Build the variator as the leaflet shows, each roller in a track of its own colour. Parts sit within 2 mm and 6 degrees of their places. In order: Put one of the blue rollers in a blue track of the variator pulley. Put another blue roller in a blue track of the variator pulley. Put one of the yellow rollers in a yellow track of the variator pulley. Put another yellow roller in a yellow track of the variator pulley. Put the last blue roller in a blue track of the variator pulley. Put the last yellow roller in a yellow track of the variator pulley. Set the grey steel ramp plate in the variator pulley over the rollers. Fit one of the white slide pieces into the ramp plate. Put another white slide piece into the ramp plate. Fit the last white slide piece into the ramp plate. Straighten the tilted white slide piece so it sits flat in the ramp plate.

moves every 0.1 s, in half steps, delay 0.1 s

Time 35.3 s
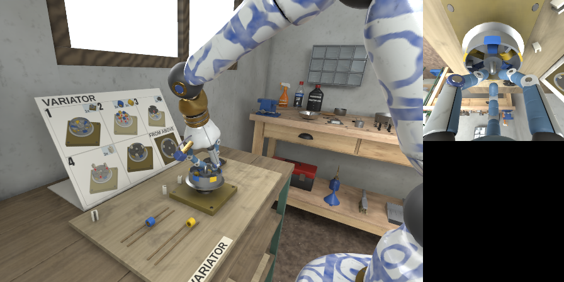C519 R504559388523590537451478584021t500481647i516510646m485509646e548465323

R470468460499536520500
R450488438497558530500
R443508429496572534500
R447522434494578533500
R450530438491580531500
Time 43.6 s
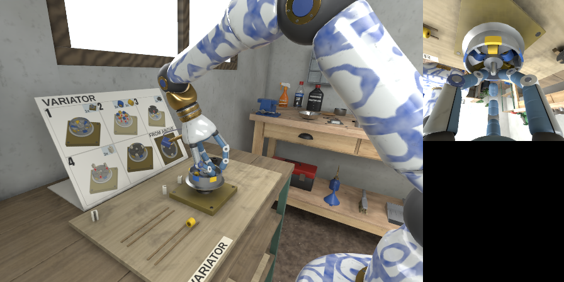C519 R507560383544590499548477585022t500481647i516509647m484509647e536475331

R495458483503508507500t500498500i502502500m498502500
R485462449507518517500m497502500
R473486414512530526500t500498500
R467516397514540535500
R469542401511546541500i501500500
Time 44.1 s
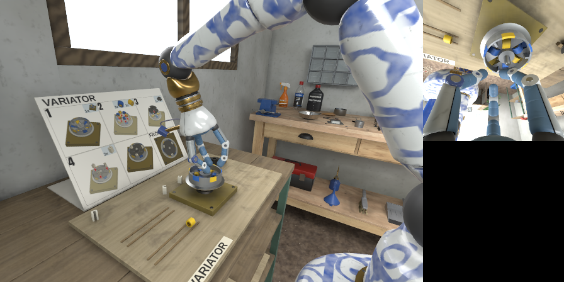C519 R504554372533594500561479577027t500479647i518511647m481511647e543468324

R474554418508542538500
R479556433505534531500
R486548453502524521500
R491534470500514514500
R493524481499508508500
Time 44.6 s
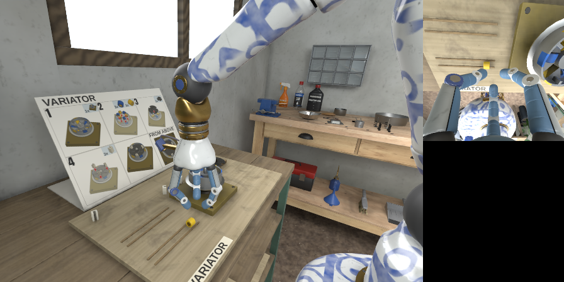C519 R497567352504600500586496551028t500478647i519511647m481511647e553462316

R498518489499504504500
R499510496
hold
hold
hold
hold
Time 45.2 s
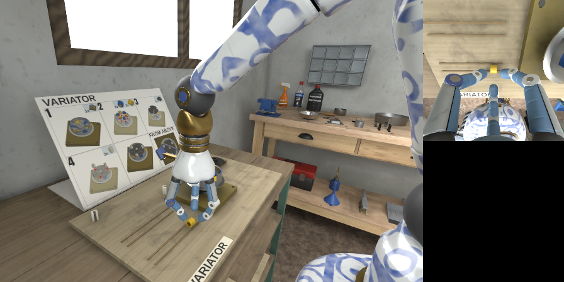C519 R496571349500600500588500548028t500478647i519511647m481511647e553462315

R500512500500502500500
R500526500t500503500i497498500m502498500
R500528500500502500500t500505500i495497500m504497500
R500520500t500505500
R500510500t500505500i495497500m505498500
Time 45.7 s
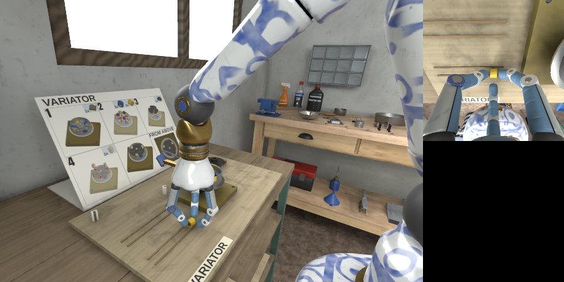C519 R496576349500600500588500547021t500482647i516509647m483509647e551463316

Rt500502499i498499499m502499499
Rt500505498i494496497m506497497
Rt500507496i490494494m509495495
Rt500508497
Rt500507497i492493495m506497497
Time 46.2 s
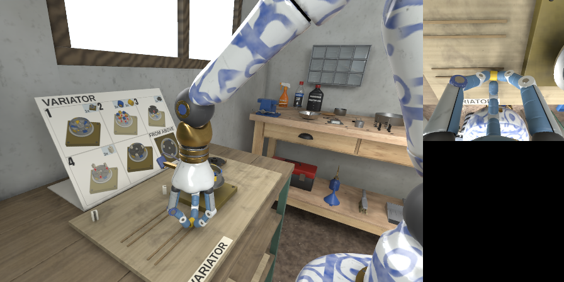C519 R496576349500600500588500547010t500486646i511509646m491505643e550463316

Ri493492496m503498499
Ri493491496
hold
hold
R500478500500502500500
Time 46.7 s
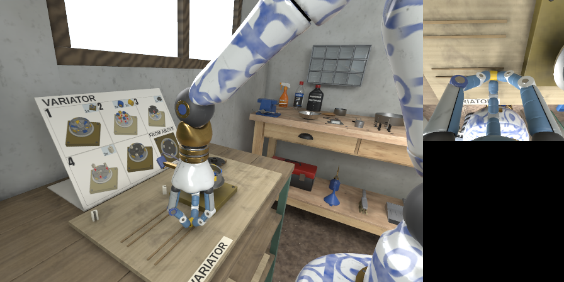C519 R496576349500600500588500547008t500486646i511508646m493504643e550463316

R503456507496506497500
R509438530485518491500i493490495m502500499
R516430558475532483500
R521430579468544476500
R524434585466548472500
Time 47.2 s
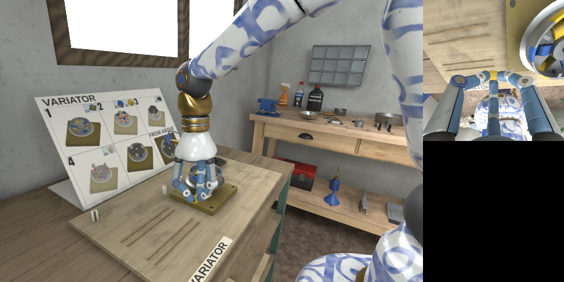C519 R498562357507599487595497531008t500485646i512508646m493504643e551463319

R522450581470542472500
R520470569478532476500i494490495
R517490554485522481500
R514504537490514488500
R508512524495508493500
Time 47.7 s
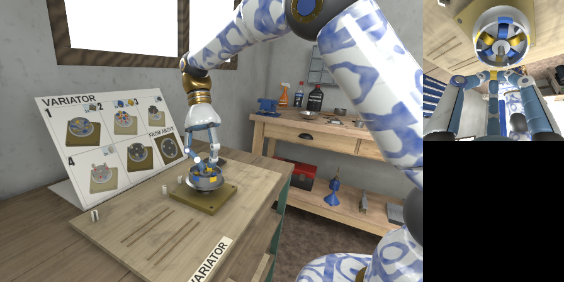C519 R504553374519591463598480504008t500485646i512507646m493504643e540474334

R504514513499504496500
hold
R502502502i494490495m500499500
R502500500
hold
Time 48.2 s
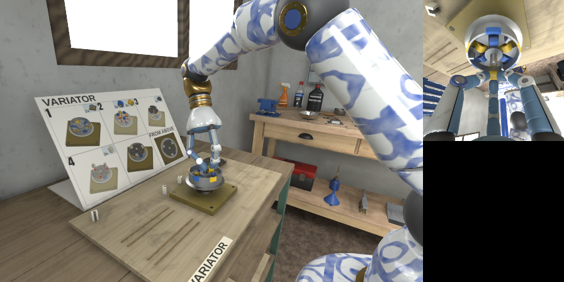C519 R504555377521590462598478501008t500485646i512507646m493504643e538477338

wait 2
R500508502
R500516502
R500518502
R500516502
R500512502
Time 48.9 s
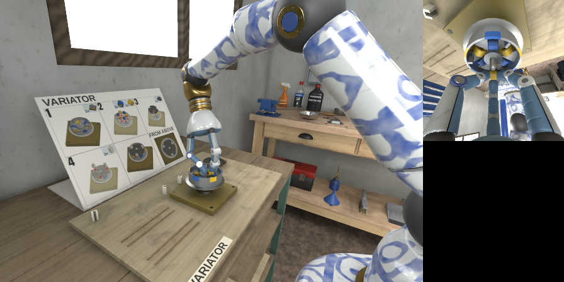C519 R504558377521590462597478501008t500485646i512507646m493504643e537478338

R500508500
R500504500
hold
hold
hold
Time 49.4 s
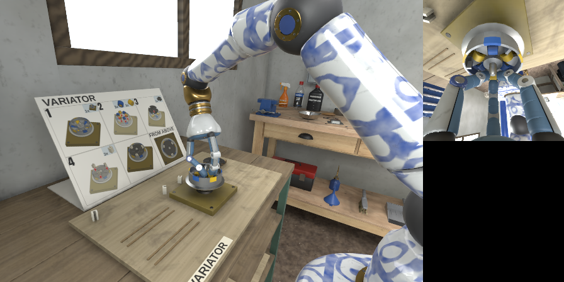C519 R504560377521590462598478501008t500485646i512507646m493504643e536478339

hold
hold
R498498500
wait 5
Rt500504498i497495497
Rt500501500i499500500
R500498500t500499500i501500500m499501500
Rt500498500i501500500m498501500
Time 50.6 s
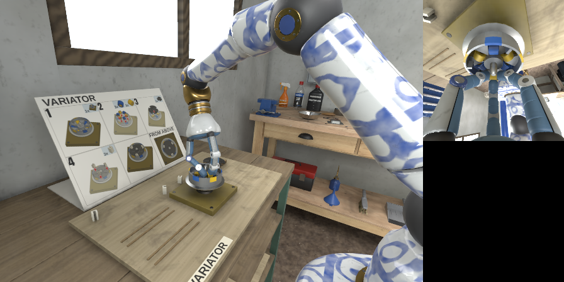C519 R504560377521590462598478501009t500485646i513508646m493504643e536478339

Rt500498499i502500499m497502500
Rt500498499i502501499
Rt500498500i502501500
Rt500499500m498501501
Rm496502502
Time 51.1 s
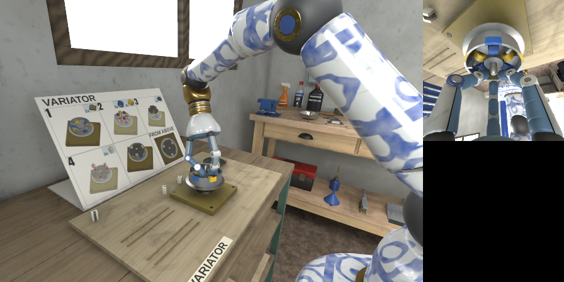C519 R504560377521590462598478501015t500481646i515509646m490505643e536478339

R500496500i501501500m495503503
R501478504500496502500m495503503
R502460514501488506500t500497501i504502500m494504502
R505466550503466519500t500493500i506503500m492505501
R508484583503444529500
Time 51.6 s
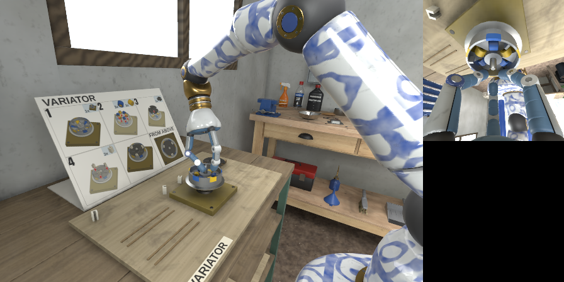C519 R504555379520591463598480505022t500481646i517510646m484509646e537477339

R509504599506430534500t500496500
R509516597508422534500
R511524589511418532500
R509528587513418529500
R509528589516416527500
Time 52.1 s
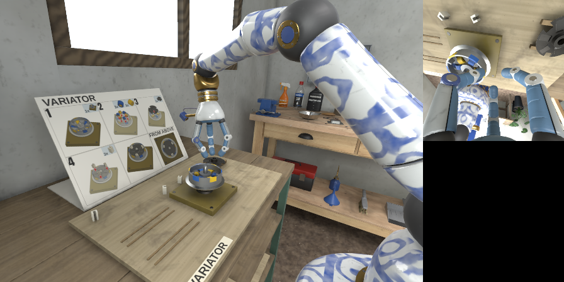C519 R506556402512597478578504562035t500474646i522512646m478513647e541481349

R508530591516416523500
R509530587515424519500
R507528578514436515500
R503522562512454510500
R503518543509470506500
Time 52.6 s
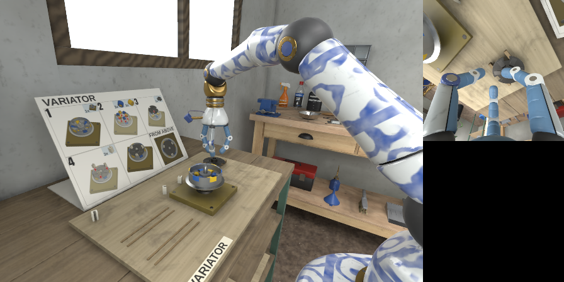C519 R508564426503600495518504598035t500474646i522513646m478513647e546486359

R501516527506484503500
R503512517504492501500
R503506509
R500502502
hold
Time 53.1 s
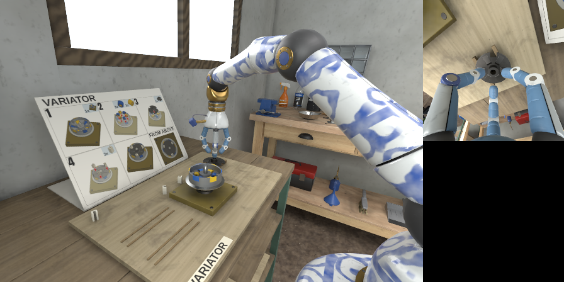C519 R508568433501600500502500600035t500474646i522513646m478513647e546489363

hold
hold
R500510498
R500522498
R500526498500502500500
R500522498t500502500i498499500m502499500
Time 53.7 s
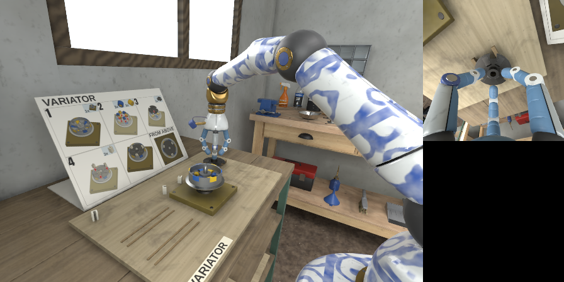C519 R508570433501600500503500600035t500474646i522513646m478513647e546490363

R500516498t500505500i496498500m504497500
R500512500
R500508500t500505500i496498500m504497500
Rt500505500i496498500m499500500
Rt500501500i499500500m501500500
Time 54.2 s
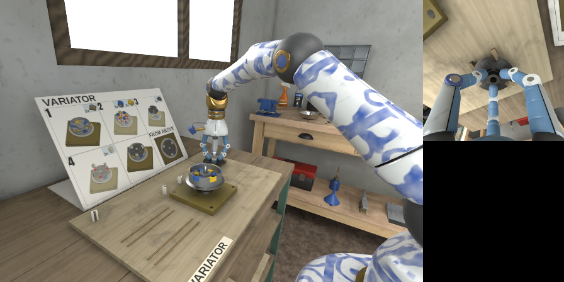C519 R508574433501600500503500600026t500479646i519511646m481510647e545490364

Rt500503498i494497497m507497497
Rt500507496i489494494m512494494
Rt500510495i486492493m515492493
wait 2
R499476496
R498450487
R495428459
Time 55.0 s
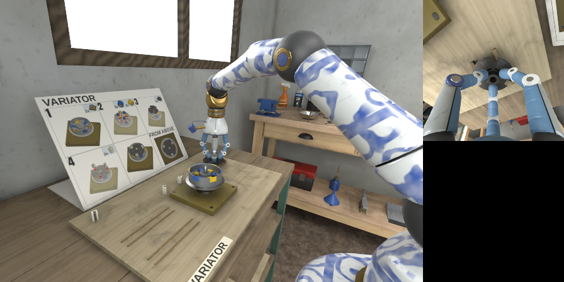C519 R508571432501600500503500600025t500481646i518510646m481510647e546490363

R491420425
R484422404
R485430392
R484446383
R483462379
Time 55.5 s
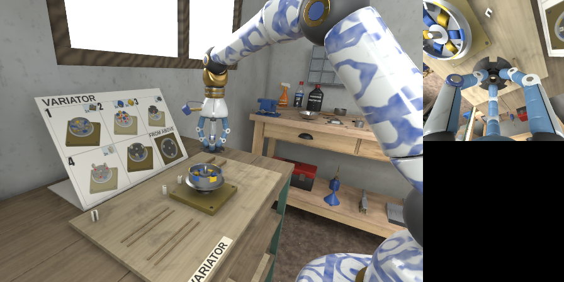C519 R505552410500600501503499600025t500481646i519510646m481510647e550474347

R484482385
R485498398
R489510423
R493516450
R496518475
